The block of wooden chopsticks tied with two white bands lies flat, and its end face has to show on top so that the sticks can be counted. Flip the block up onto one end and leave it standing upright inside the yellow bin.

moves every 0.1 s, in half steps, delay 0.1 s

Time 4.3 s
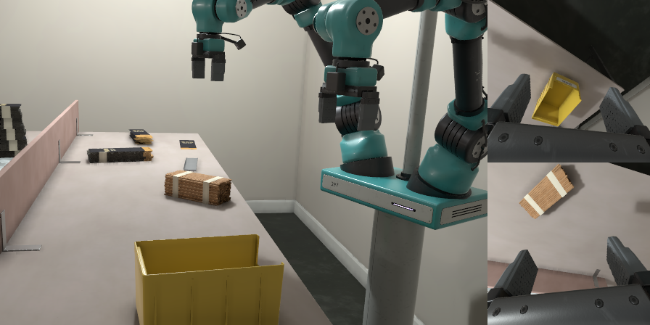C512 R475524630500600500557500418094 L551535502500600500557500418094

hold
L493502513500502500500
R500498504 L485506534500506502500
R499496508 L476510555500510502500
R499494510 L469514568500512504500
R497492514 L460518581500514504500
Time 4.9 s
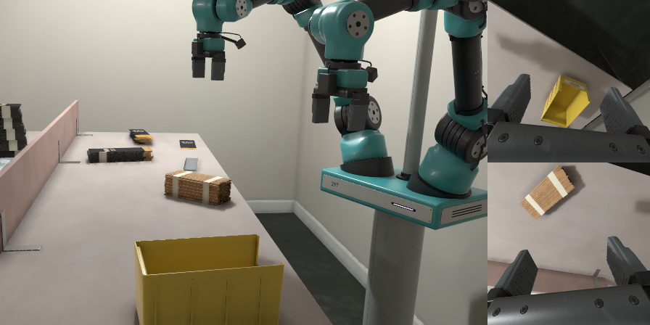C512 R474523631500600500557500418094 L547537510499600500553501415094

R498490518 L459518589498514504500
R498488520 L455520593500514504500
R498486522 L456522595501516506500
R496486523 L457524593501516506500
R497484526 L456524597501516506500
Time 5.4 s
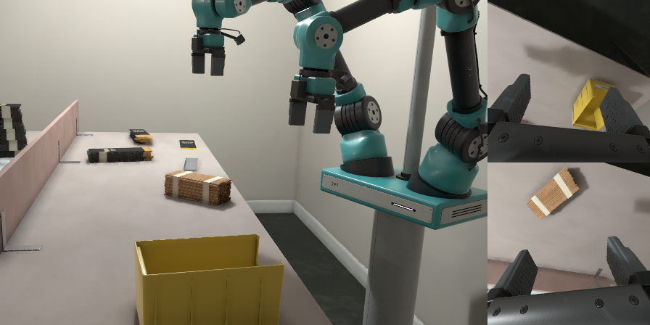C512 R474520636500600500557500418094 L536543535494600500540502408094

R497484528 L456524595500516504500
R497484530 L458524595500516504500
R497484528 L457526593501516506500
R497482528 L457528593501516506500
R497484528 L457530593500518504500
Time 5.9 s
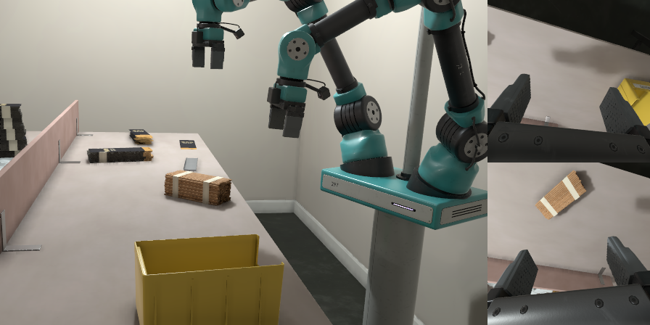C512 R473516644500600500557500418094 L524550561490599501526504403094

R497484526 L457528593500518504500
R497486526 L459530593501516506500
R497486524 L459532593501516506500
R498486522 L457534591501518506500
R498488520 L459534591501520506500
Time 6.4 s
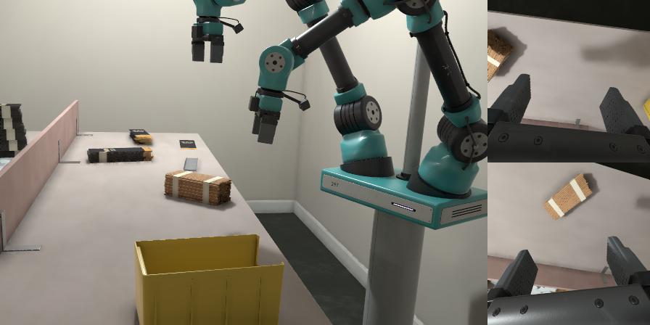C512 R472512651500600500557500418094 L513558587486599503509504401094

R498490518 L459536591501520506500
R497492514 L457538591501518506500
R499494510 L457540589501520506500
R499496508 L459542589499522506500
L461546587499522508500
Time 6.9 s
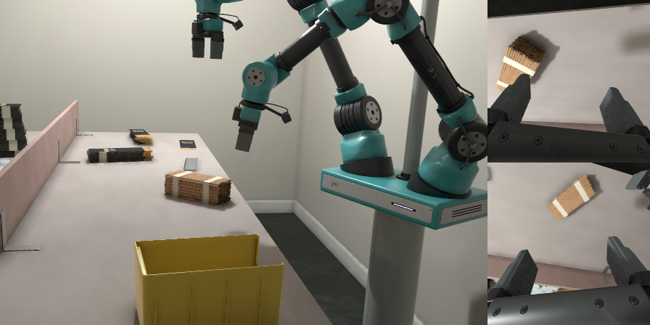C512 R472509655500600500557500418094 L501569612482598506490504401094

L459550587501524508500
L460554579501526508500
L460558577501528508500
L466558564501528508500
L469556549499526508500
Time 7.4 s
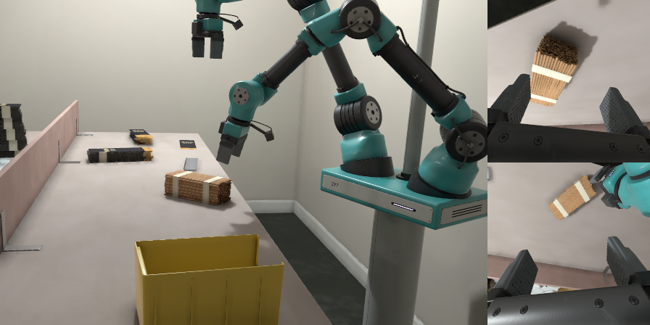C512 R472509655500600500557500418094 L491583634477597511466503406094

L477548531499522508500
L486538518501518506500
L493524507500512504500
L496508502
hold
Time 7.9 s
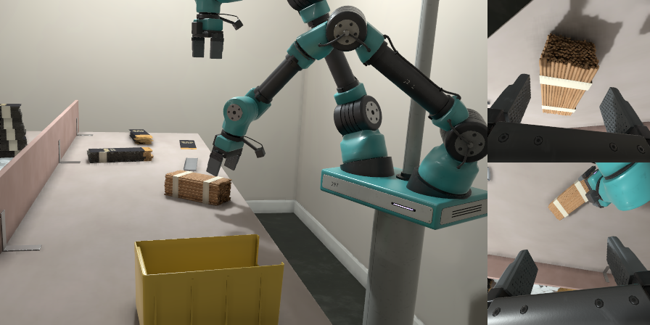C512 R472509655500600500557500418094 L486593640474595514451500413094

hold
hold
L500506502
L500512504
L496518504502500500500
L494522505
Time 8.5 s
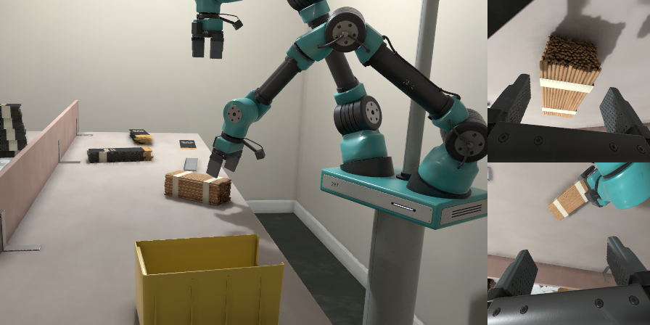C512 R472509655500600500557500418094 L486595641474595515451500413094

L492530505
L490536505
L488542505
L488540505
L491538507
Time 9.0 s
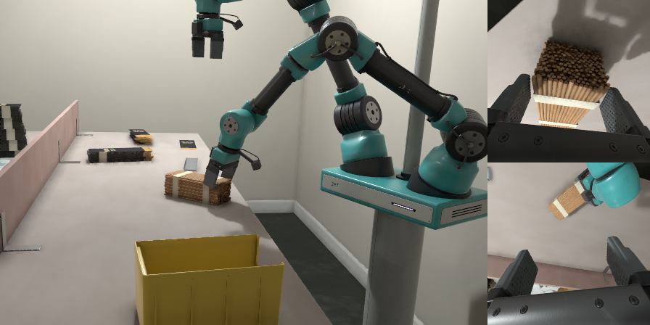C512 R472509655500600500557500418094 L484604643474595515451501413094

L490532505
L492526505
L496518502
L498510502
hold
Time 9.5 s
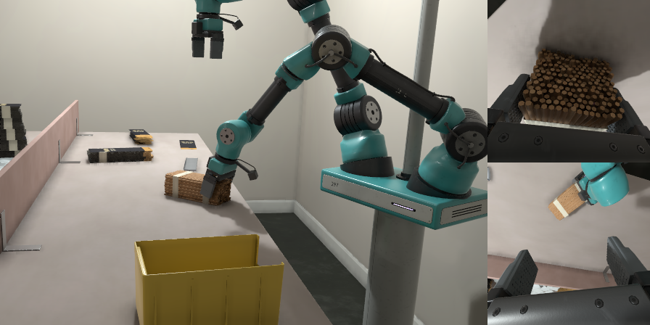C512 R472509655500600500557500418094 L482612644474595515451501413094

hold
L500498500500500500460
L500500500500500500460
L500500500500500500460
L500500500500500500490
L500498500500500500490
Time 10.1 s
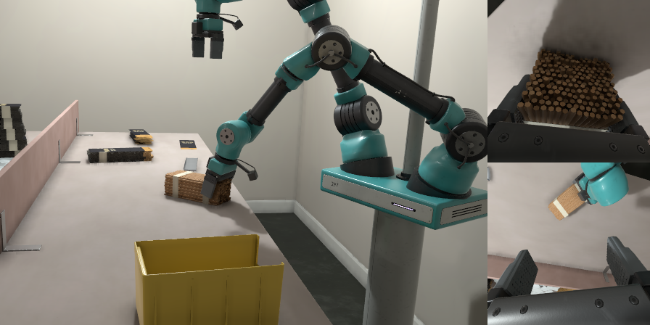C512 R472509655500600500557500418094 L482612644474595515451500413085

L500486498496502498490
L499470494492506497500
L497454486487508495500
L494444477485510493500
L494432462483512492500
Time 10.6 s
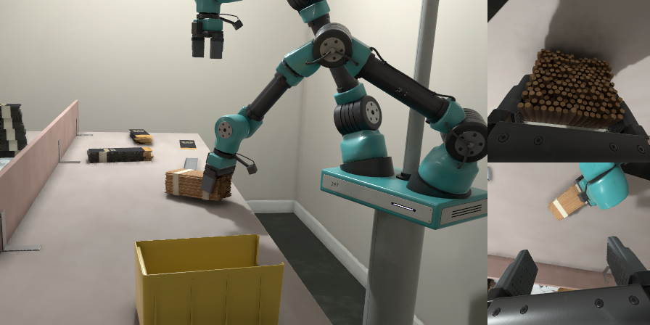C512 R472509655500600500557500418094 L482607642478597510448497415085

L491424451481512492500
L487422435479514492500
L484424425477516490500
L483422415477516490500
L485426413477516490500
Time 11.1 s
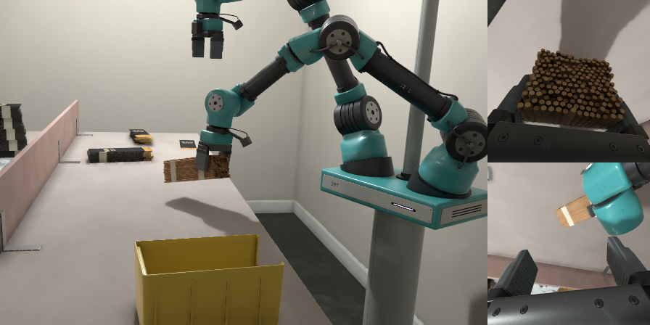C512 R472509655500600500557500418094 L479588627489599492436487424085

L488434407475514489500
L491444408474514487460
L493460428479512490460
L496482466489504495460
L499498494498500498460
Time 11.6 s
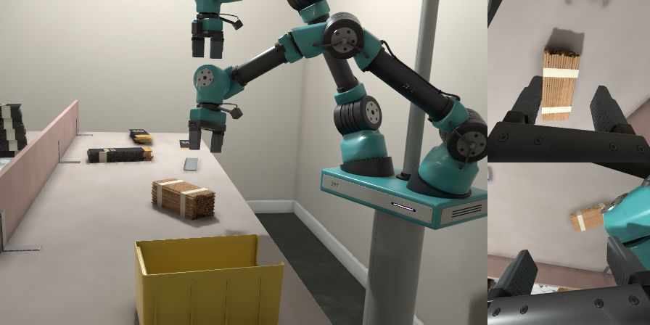C512 R472509655500600500557500418094 L476571604496596472425479437061

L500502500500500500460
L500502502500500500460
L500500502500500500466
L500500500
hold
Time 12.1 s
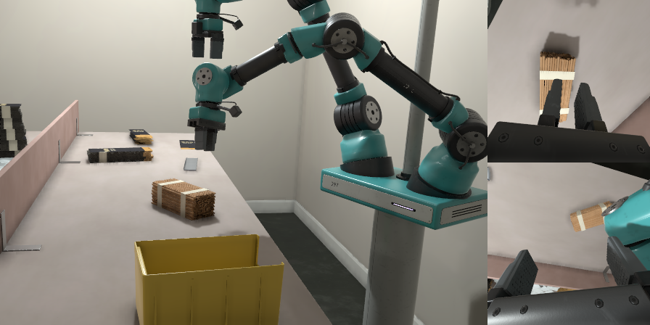C512 R472509655500600500557500418094 L476570604497596471425479437016

hold
L500506498506500503540
L498514498515500505540
L498524496519500506540
L498530496523500508540
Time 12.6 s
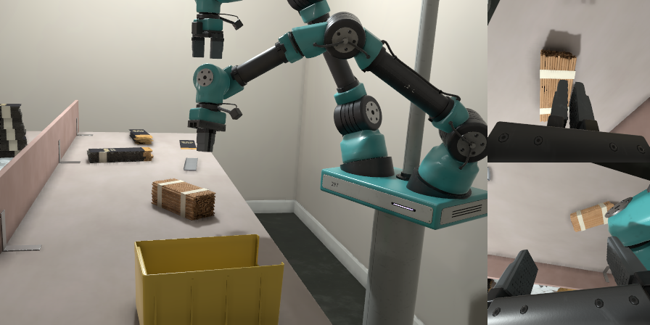C512 R472509655500600500557500418094 L475572603495597476425481436012

L499536494527500509540
L499542494531500511540
L497548494531500513540
L496548498529500511540
L496546502527500509537
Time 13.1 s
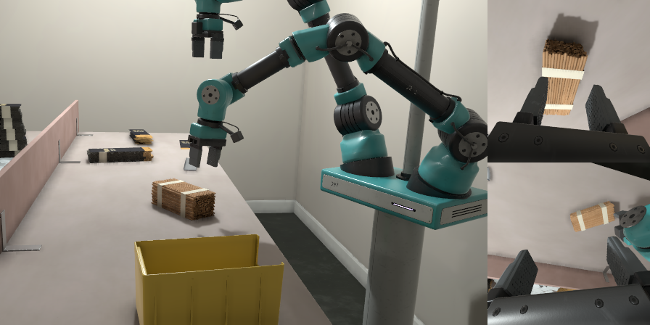C512 R472509655500600500557500418094 L475582602486599502426491433057

L496538504523500508500
L494530505519500506500
L495522507513500505500
L498514502508498503500
hold
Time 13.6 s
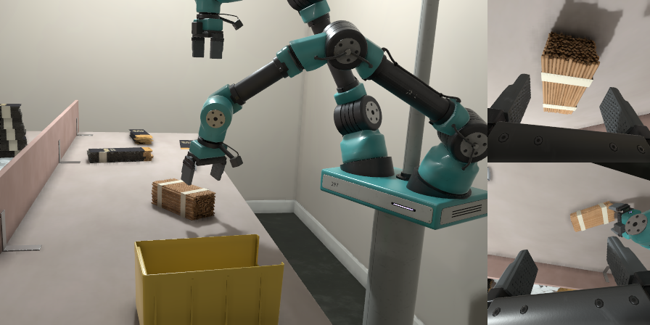C512 R472509655500600500557500418094 L473592603480596521427499432094

L500500500500500500500
hold
hold
L500504502500502498500
L498512504
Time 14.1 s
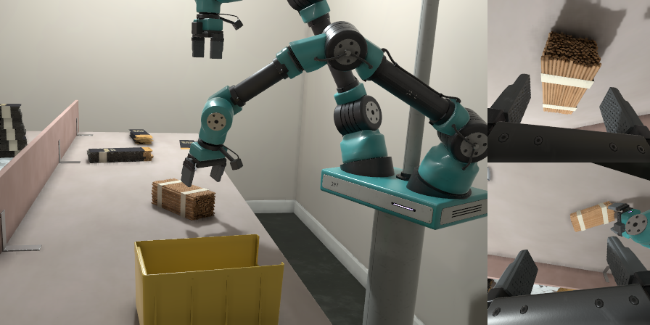C512 R472509655500600500557500418094 L473593603479595522427500431094

L496520504
L496524504
L494530505
L493536507
L493542509
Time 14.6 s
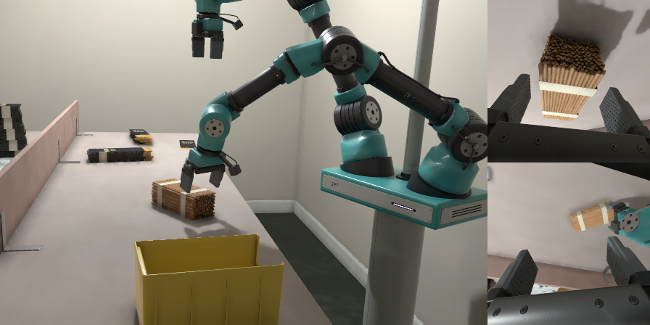C512 R472509655500600500557500418094 L473598604480595522427500432094

L493542509
L493542509
L493532507
L494526505
L496518504
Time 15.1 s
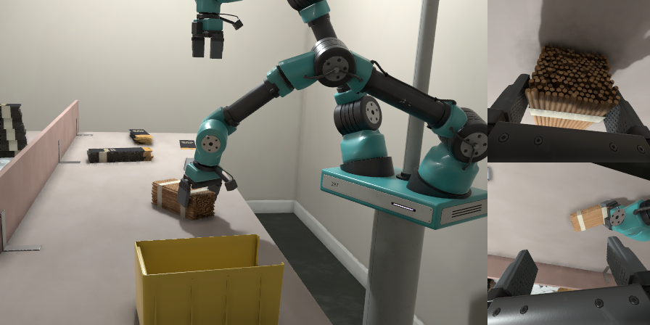C512 R472509655500600500557500418094 L471609607480596522427500432094

L498510502
hold
hold
L500500500500500500460
L500500500500500500460
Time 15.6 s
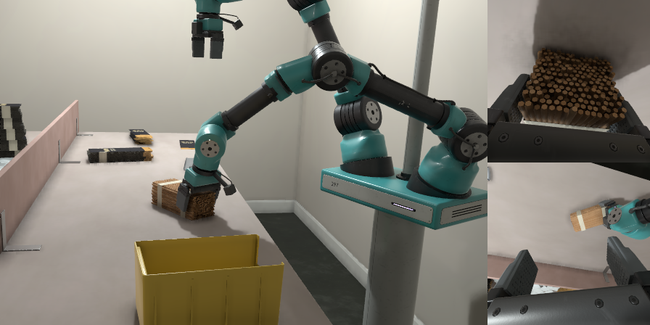C512 R472509655500600500557500418094 L470612607480595522427500432094

L500500500500500500460
L502500500500500500460
L502500500500500500490
L500500500500502500490
L500492500498502498490
L502478498494504497500
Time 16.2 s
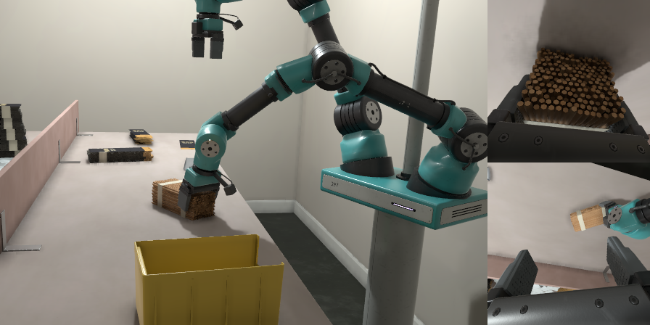C512 R472509655500600500557500418094 L470612607480595522427500432085

L501460494490506497500
L501444486486508497500
L502428476481508496500
L504418465477510494500
L505414453475512493500
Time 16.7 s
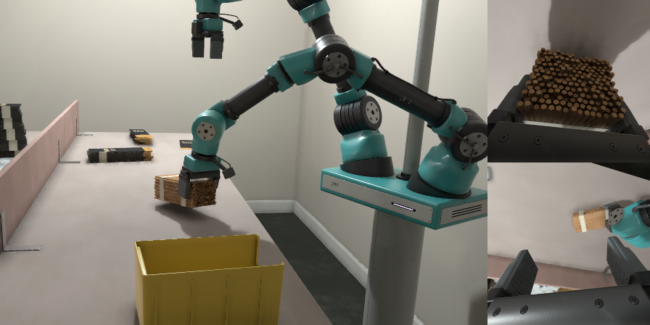C512 R472509655500600500557500418094 L471601604486599510423495437085

L506408441473514493500
L507408431471514493500
L508408425469514491500
L508416419471514491500
L509418413471514491500
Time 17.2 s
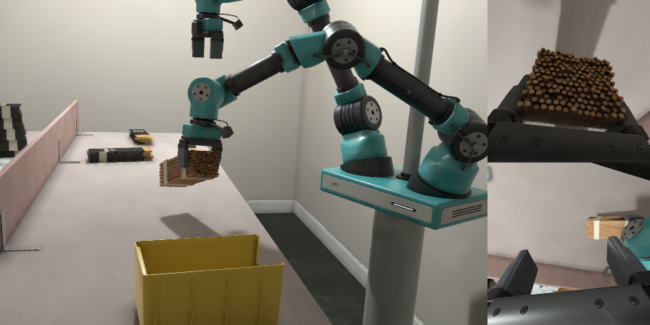C512 R472509655500600500557500418094 L473578587495598483415487450085

L511424410471514491500
L511426408471514491500
L510432404471512493500
L510436402471514493500
L510440400471514491500
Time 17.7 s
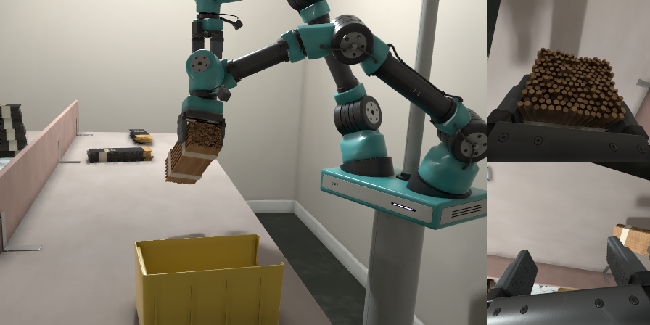C512 R472509655500600500557500418094 L475558563500590455408483466085

L511446394471514491500
L513450394473514491500
L513454392473514491500
L511460392473512493500
L511466388473512493500
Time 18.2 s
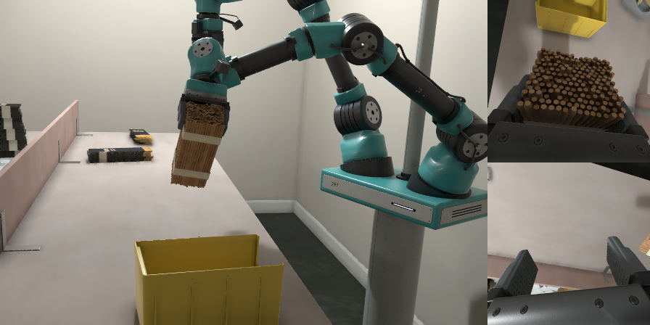C512 R472509655500600500557500418094 L478544535501574433403485483085

L512472386473512491500
L512476386475512491500
L512482386475512493500
L513486388477512492500
L513492388477512492500
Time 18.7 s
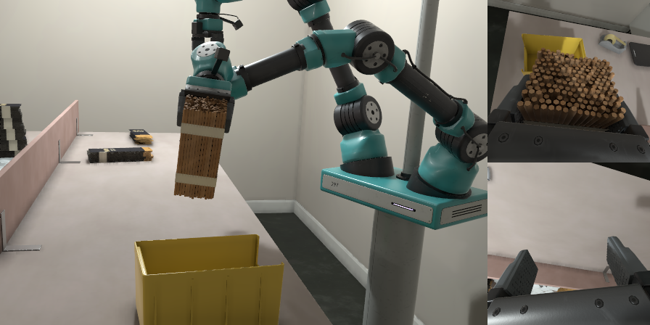C512 R472509655500600500557500418094 L481537504498554416401490496085

L513496388479512492500
L513502390481510494500
L512504400483508494500
L511504412485508495500
L508504425488506497500
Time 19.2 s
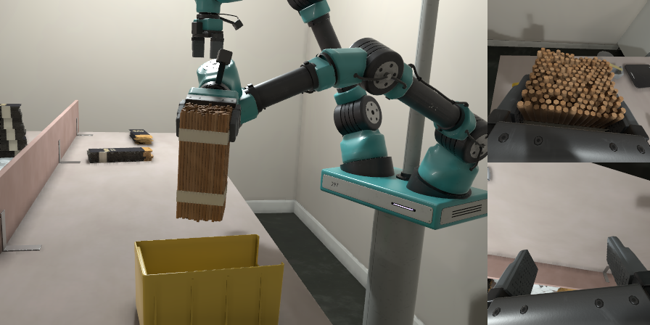C512 R472509655500600500557500418094 L484537475493538408400497507085

L508504437490504497500
L505506453492504497500
L505502469
L503498486
L500498498
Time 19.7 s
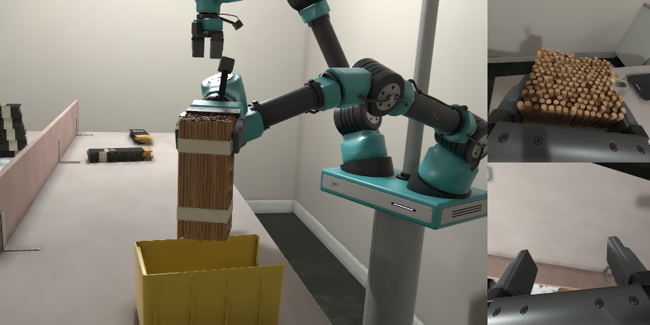C512 R472509655500600500557500418094 L486539459490530405401500511085

L500498500
L500498500498500500500
hold
hold
L502514500
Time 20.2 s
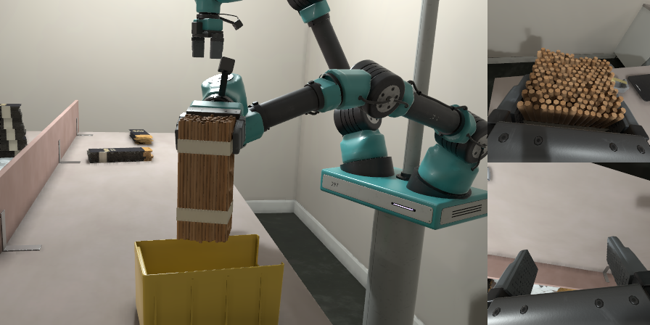C512 R472509655500600500557500418094 L486539459490530405401500511085

L504532500
L504548500
L504556500
L504568500
L504574500
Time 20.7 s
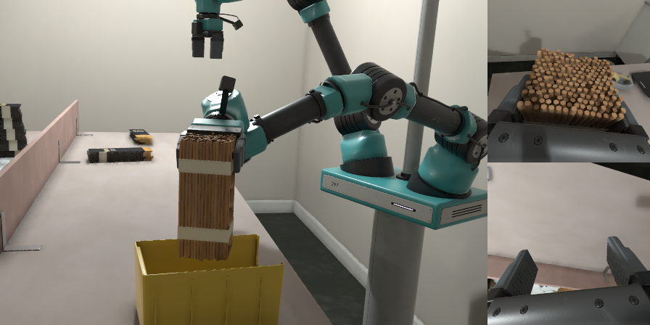C512 R472509655500600500557500418094 L486549459490530405401500511085

L502572500
L500568500
L500556500
L500548502
L502536500
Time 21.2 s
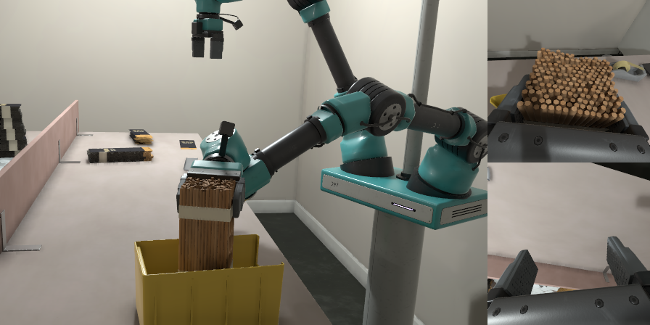C512 R472509655500600500557500418094 L487568459490530405401500511085

L500528500
L500518500
L500510500
L502504500
L500506500500500500510
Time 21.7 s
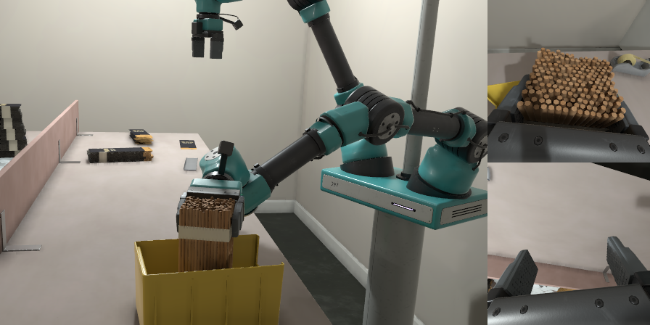C512 R472509655500600500557500418094 L487575459490530405401500511085

hold
hold
L500504502
L500502504
L501496514
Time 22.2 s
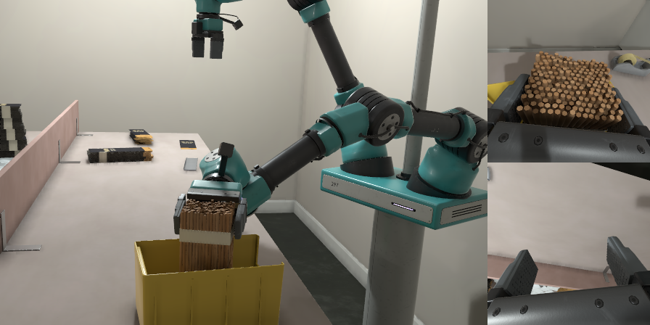C512 R472509655500600500557500418094 L487576459490530405401500511094

L503490526
L504482538
L505476548
L506464556
L506456560
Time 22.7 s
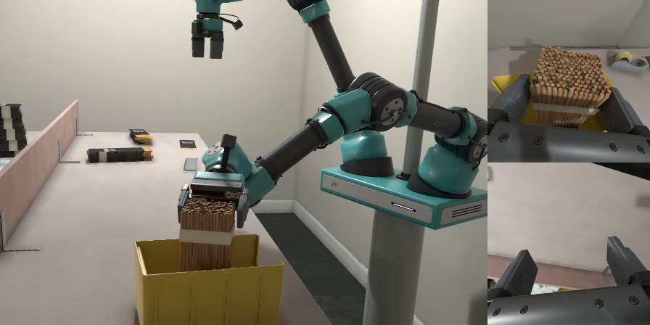C512 R472509655500600500557500418094 L488572467489530405401500511094

L505452552
L502450542
L503458530
L502468524
L501482512
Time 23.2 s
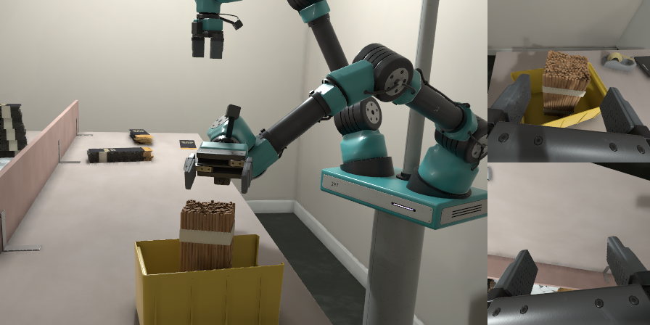C512 R472509655500600500557500418094 L489560480489530405401500511094

hold
L500500500
hold
hold
hold
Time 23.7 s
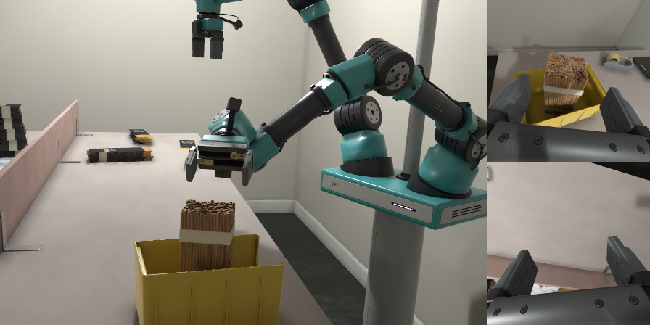C512 R472509655500600500557500418094 L489558481490530405401500511094

hold
hold
hold
hold
